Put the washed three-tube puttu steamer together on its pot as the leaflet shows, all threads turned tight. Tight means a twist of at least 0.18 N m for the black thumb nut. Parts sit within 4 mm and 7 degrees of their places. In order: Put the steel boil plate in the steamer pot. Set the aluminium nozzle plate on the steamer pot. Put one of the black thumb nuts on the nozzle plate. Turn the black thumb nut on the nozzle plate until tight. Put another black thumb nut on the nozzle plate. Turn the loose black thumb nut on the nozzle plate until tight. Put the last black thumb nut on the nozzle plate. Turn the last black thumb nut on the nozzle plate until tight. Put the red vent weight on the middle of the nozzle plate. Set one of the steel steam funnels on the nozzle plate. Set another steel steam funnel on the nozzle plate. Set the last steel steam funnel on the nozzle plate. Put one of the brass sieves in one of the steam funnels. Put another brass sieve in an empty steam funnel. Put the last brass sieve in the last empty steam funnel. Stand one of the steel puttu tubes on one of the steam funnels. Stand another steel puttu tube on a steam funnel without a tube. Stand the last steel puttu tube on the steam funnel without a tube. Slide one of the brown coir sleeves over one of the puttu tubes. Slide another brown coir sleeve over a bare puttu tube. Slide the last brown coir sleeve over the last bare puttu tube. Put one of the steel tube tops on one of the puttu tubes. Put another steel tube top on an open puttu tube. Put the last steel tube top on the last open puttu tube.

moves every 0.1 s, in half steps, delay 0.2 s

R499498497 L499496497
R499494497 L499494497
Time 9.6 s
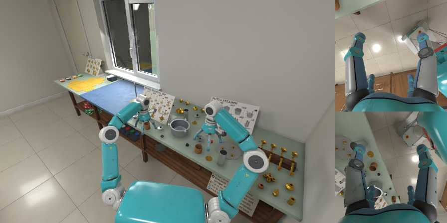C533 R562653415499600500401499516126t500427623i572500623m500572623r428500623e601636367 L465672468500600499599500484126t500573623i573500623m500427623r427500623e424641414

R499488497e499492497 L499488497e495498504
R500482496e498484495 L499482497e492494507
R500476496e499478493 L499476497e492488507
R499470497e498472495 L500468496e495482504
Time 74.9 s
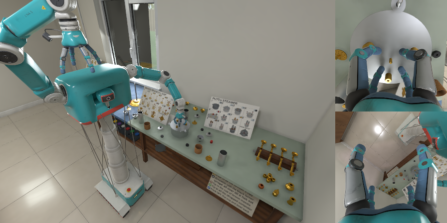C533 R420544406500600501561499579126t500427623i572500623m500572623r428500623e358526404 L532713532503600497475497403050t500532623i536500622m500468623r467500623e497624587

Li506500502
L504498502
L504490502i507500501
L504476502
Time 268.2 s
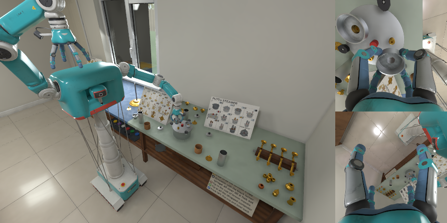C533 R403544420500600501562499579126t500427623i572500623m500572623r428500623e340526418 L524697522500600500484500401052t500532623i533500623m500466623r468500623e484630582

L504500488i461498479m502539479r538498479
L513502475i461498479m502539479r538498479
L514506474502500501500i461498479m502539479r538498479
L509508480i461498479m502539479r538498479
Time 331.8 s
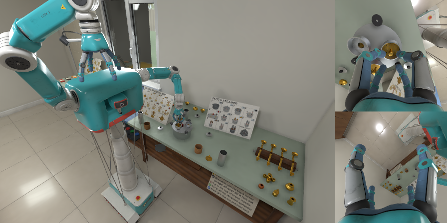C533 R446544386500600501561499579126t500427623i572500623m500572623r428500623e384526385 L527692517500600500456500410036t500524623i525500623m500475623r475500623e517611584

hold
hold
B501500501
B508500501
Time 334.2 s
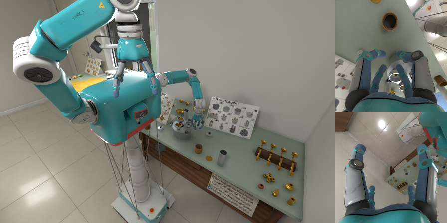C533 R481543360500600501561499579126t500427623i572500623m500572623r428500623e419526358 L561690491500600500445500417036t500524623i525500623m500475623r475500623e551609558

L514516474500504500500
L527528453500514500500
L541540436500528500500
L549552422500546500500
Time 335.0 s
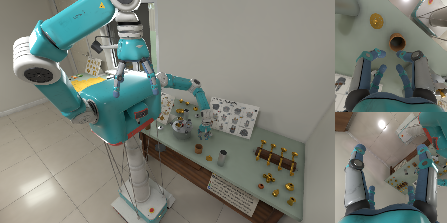C533 R482544360500600501561499579126t500427623i572500623m500572623r428500623e419526358 L574703471500600500420500440036t500524623i525500623m500475623r475500623e558627538

L528552452499518497500
L517538473499508497500
L507524488
L502510496
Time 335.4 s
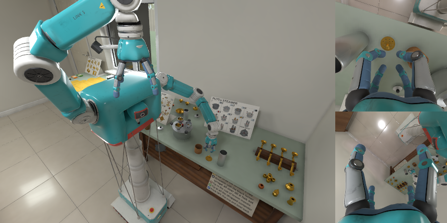C533 R482544359500600501561499579126t500427623i572500623m500572623r428500623e419526358 L583717456500600500407500464036t500524623i525500623m500475623r475500623e559636519

L500502500
hold
hold
hold
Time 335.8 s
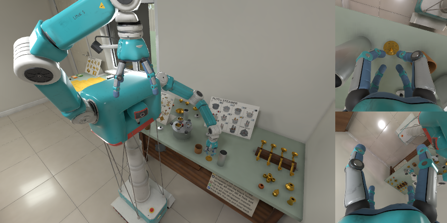C533 R482544360500600501561499579126t500427623i572500623m500572623r428500623e419526358 L584721454500600500406500465036t500524623i525500623m500475623r475500623e559638516

hold
hold
L499496502
hold
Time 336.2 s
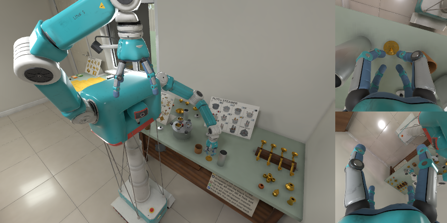C533 R482544360500600501561499579126t500427623i572500623m500572623r428500623e419526358 L584721454500600500406500465036t500524623i525500623m500475623r475500623e559638516

hold
hold
L499506502
L501516503
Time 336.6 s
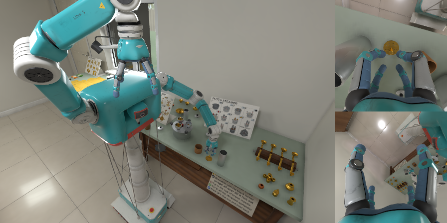C533 R482544360500600501561499579126t500427623i572500623m500572623r428500623e419526358 L584721454500600500406500465036t500524623i525500623m500475623r475500623e559638516

L499526502
L499532502
L497536501
L499534502
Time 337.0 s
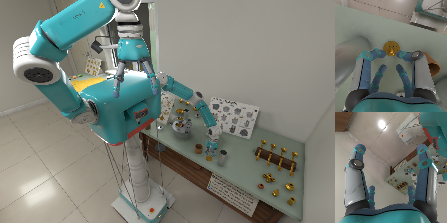C533 R482544360500600501561499579126t500427623i572500623m500572623r428500623e419526358 L584724454500600500406500465036t500524623i525500623m500475623r475500623e558640515

L497520501
L499506502500500500500
hold
hold
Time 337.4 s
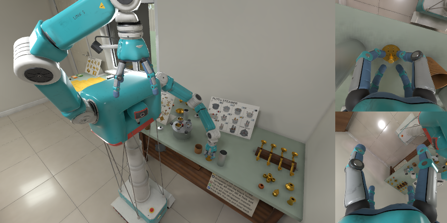C533 R482544360500600501561499579126t500427623i572500623m500572623r428500623e419526358 L584732455500600500406500465036t500524623i525500623m500475623r475500623e556643512

L498496499
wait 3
L500498500t500496500i495500500m500505500r505500500
L501500498
Lt500496500i495500500m500505500r506500500
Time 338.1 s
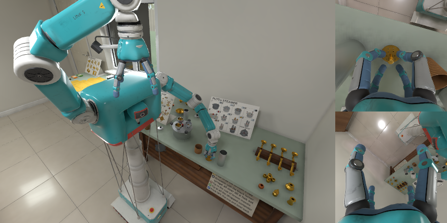C533 R482544360500600501561499579126t500427623i572500623m500572623r428500623e419526358 L584732455500600500406500465036t500524623i525500623m500475623r475500623e556643512

Lt500496500i495500500m500505500r506500500
L499496502t500496500i495500500m500505500r506500500
Lt500496500i495500500m500505500r506500499
Lt500496501i495500500m500505500r506500500
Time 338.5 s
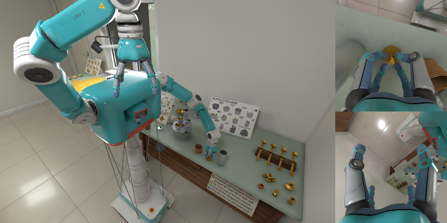C533 R482544360500600501561499579126t500427623i572500623m500572623r428500623e419526358 L584732454500600500406500465025t500519623i519500623m500481623r482500624e556644511

Lt500496500i495500500m500505500r506500500
Lt500495500i495500500m500505500r505500500
Lt500495500i495500500m500506500r506500500
Li499500500m500506500r501500500
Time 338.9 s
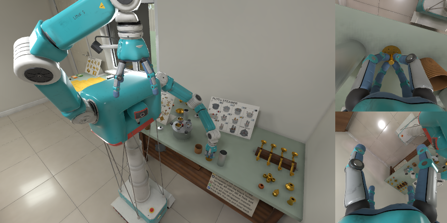C533 R482544360500600501561499579126t500427623i572500623m500572623r428500623e419526358 L584732454500600500406500465014t500514623i513500623m500487623r488500624e556644511

Lt500501499r501500499
Lt500489494i483500491m500515491r517500490
L499496502t500479486i470500478m500527478r530500477
L497482501t500472480i463500468m500534468r537500467
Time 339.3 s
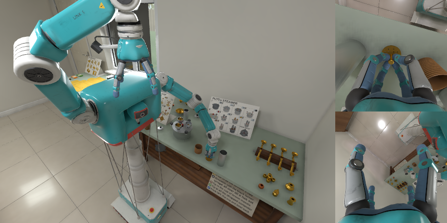C533 R481544360500600501561499579126t500427623i572500623m500572623r428500623e419526358 L584732454500600500406500465010t500513624i513500624m500490625r489500624e556643511

L499464502m500533470r536500468
L500442509i465500470m500531472r535500469
L499428522t500473480
L498424542
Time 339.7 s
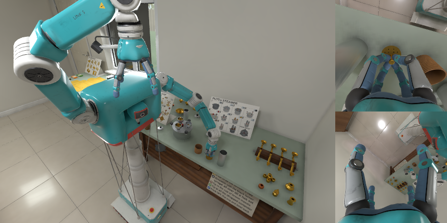C533 R482544360500600501561499579126t500427623i572500623m500572623r428500623e419526358 L584727455500600500406500465006t500512623i510500623m500493622r492500623e557642513

L495428563
L494434588
L492442607
L487448618
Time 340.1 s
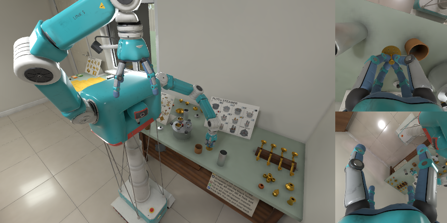C533 R482544360500600501561499579126t500427623i572500623m500572623r428500623e419526358 L584711466500600500406500465006t500512623i510500623m500493622r492500623e560632526

L480454618
L468454614i465501470r534501470
L455454610i465501470m500531473r534501470
L442454603i465502470r534502470
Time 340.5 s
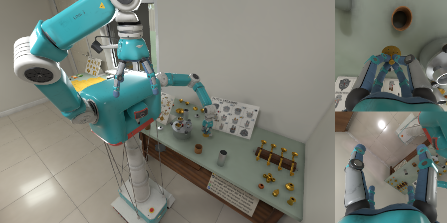C533 R482544360500600501561499579126t500427623i572500623m500572623r428500623e419526358 L580701491500600500406500465006t500512623i510500623m500493622r492500623e556617549

L431456599i465502470r534502470
L424460591i465502470r534502470
L422468585i465502470r534502470
L432484572i465502470r534502470
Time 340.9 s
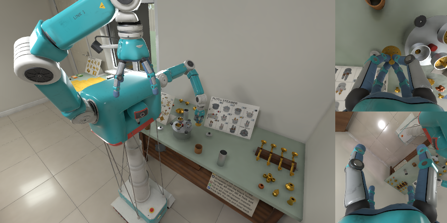C533 R482543360500600501561499579126t500427623i572500623m500572623r428500623e419526358 L567691514500600500406500465006t500512623i510500623m500493622r492500623e545595564

L446498555i465502470r534502470
L468510535t500473479i465502470r534502470
L486516517i465502470r534502470
L497512505i465503470r534503470
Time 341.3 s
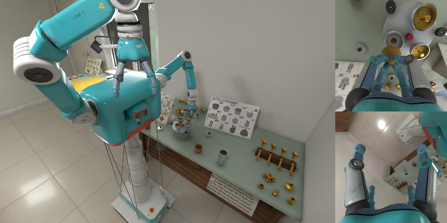C533 R481544360500600501561499579126t500427623i572500623m500572623r428500623e419526358 L553689528500600500407500464006t500512623i510500623m500493622r492500623e538576566

Li465503470r534503470
Li465503470r534503470
Li465503470r534503470
Li465503469r534503470
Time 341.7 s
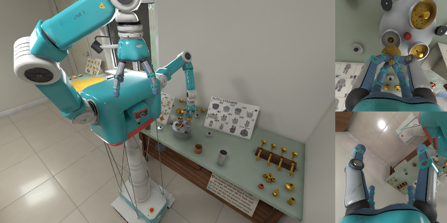C533 R482544360500600501561499579126t500427623i572500623m500572623r428500623e419526358 L552691529500600500407500464006t500512623i510500623m500493622r491500623e538577566

Li465503469r534503470
Li465503469r534503470
Li465503469r534503470
L495500493i465503470m500530474r534503470
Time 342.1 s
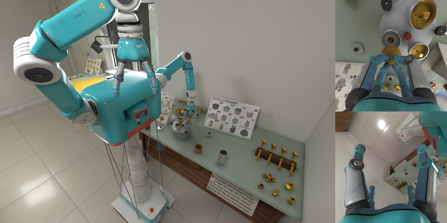C533 R481544360500600501561499579126t500427623i572500623m500572623r428500623e419526358 L552691529500600500407500464006t500512623i510500623m500493622r491500623e538578566

L489502478i465503469r534503470
L488506471i465503469r534503470
L493508476i465503469r534503470
L494510486i465503469r534503470
